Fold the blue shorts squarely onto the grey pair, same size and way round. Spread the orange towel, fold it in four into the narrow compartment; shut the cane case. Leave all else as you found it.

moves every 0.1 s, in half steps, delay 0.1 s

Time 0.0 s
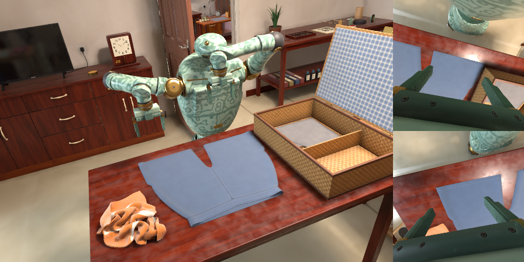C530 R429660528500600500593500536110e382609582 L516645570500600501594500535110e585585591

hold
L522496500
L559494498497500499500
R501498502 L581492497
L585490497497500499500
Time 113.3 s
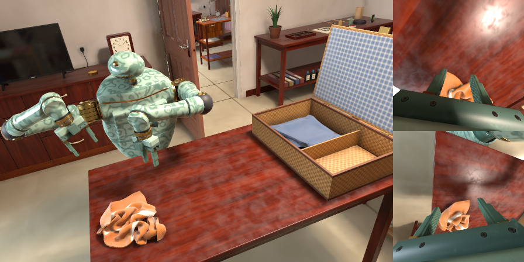C530 R369648487531595500566478572082e290627506 L432671481502600495578495437052e493625522

R462502490491482491500 L457544481499520498500
R460502490491480491496 L458546482499520498496
R463504491491480491500 L458548482499522498500
R463504491491482491496 L459546480497522499495
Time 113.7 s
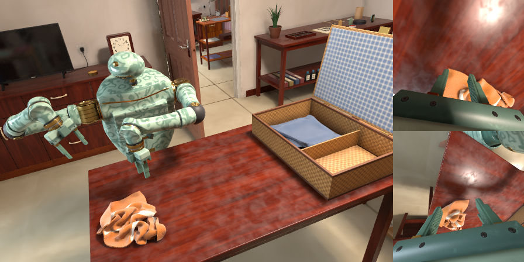C530 R360649485539592499553479582074e283631516 L422681477503600495567494426043e484635518

R460502490490482489500 L459546480497520499500
R464502491491482491500 L461542483499518498500
R480502496494488496500 L475524490500512500500
R494500501497496499500 L494508496498504501500
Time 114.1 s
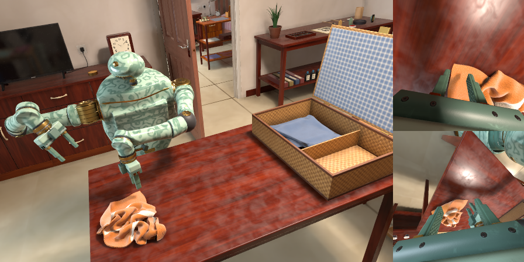C530 R352650483545589499540481590070e279634526 L413691473503600494555494417038e473643517

hold
hold
R500500500
hold
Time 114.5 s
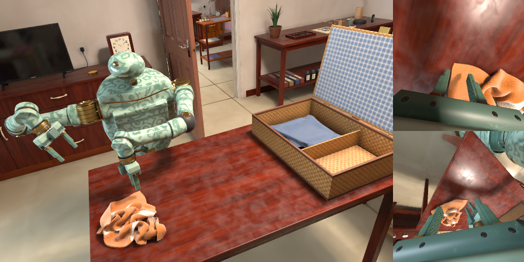C530 R352650483545589499539481590070e279634527 L413691473502600493554493416038e472644517

hold
L500498500
hold
L500500500
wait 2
L498514501
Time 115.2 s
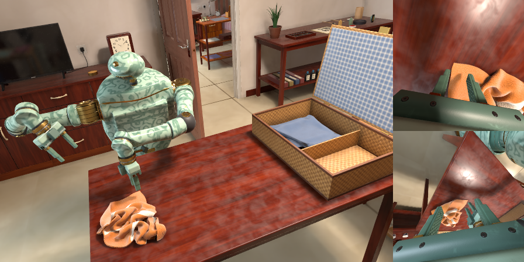C530 R352650483545589499539481590070e279634527 L413691473502600493554493416038e472644517

L496530500
L493538499
L493534499
L496524502
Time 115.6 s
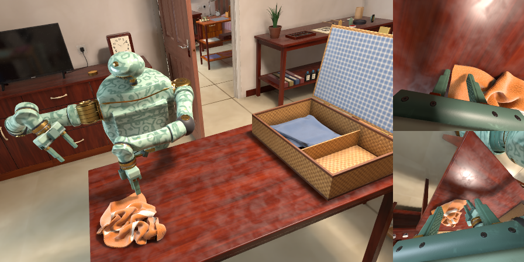C530 R352650483545589499539481590070e279634527 L412698472502600494555493416038e471648517

L499512503
L501508502e497514504
L500508500e497514504
L498508501
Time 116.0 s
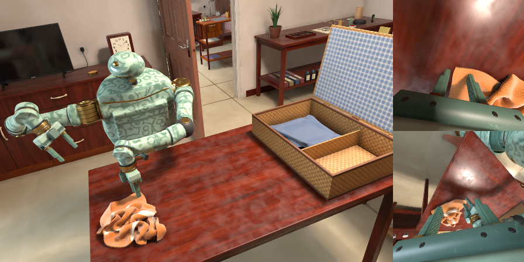C530 R352650483545589499539481590070e279634527 L412701472502600494555493416038e470651518

L499508503
hold
L501506502
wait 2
L502506499500500500495
L503506496499500498490
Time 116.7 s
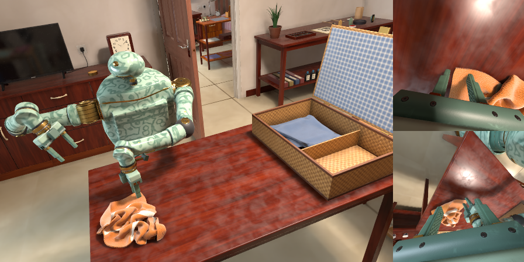C530 R352650483545589499539481590070e279634527 L412702472502600493555493416037e470652518

hold
L505504496498500501494
L505504493498500501500
L505504496499500498493
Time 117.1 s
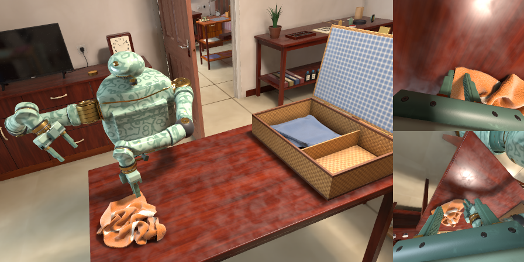C530 R352650483545589499539481590070e279634527 L412702472503600492554492416023e470652518

L505504496
L503504496500500500495
L505504496498500501500
L505504496498500501497
